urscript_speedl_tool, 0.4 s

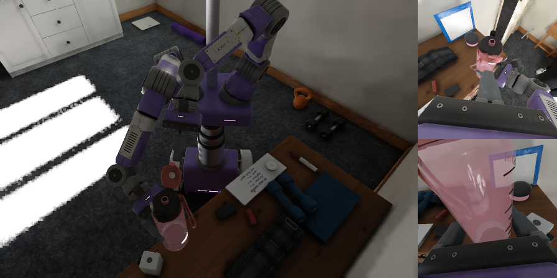R -108 735 287, 73 32 -61, -64 0 -77, 85. L -85 551 405, -15 67 -72, -98 -1 20, 0. Camera 1691, 0 76 65, 100 0 0

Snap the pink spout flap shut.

speedl(in_tool([-0.019, 0.015, 0.003, -0.03, 0.01, 0.00]), a=5) # right
rq_move(52) # right
speedl(in_tool([0.078, 0.003, 0.090, 0.01, 0.01, 0.00]), a=5) # left
rq_move(253) # left
